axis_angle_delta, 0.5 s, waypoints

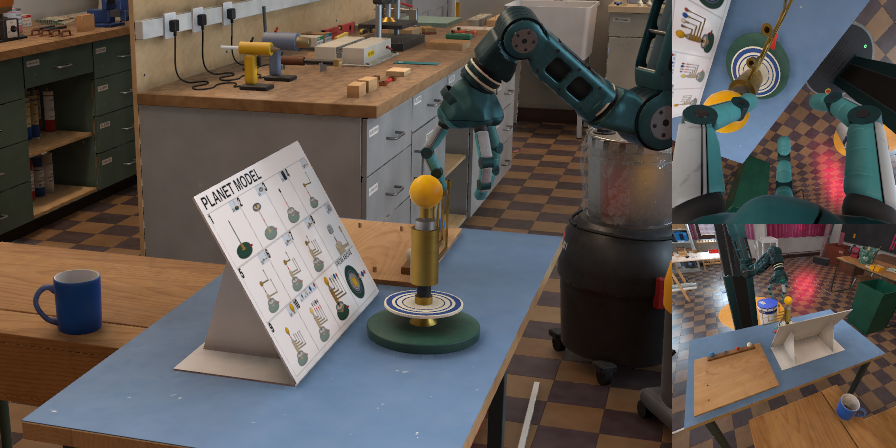R 401 143 244, -2 0 -100, -100 -1 2, 68, tips 0 -43 153, 37 21 152, -36 21 153. Base. Camera 172 1818 647, 25 -93 -27, -97 -26 0

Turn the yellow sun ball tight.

position: 3.3 5.3 0.0; rotation: 0.42 0.10 0.90 0.9; gripper: 6.8; thumb: 0.0 0.0 0.0; index: 0.0 0.0 0.0; middle: 0.0 0.0 0.0
base: 0.0 0.0 0.1
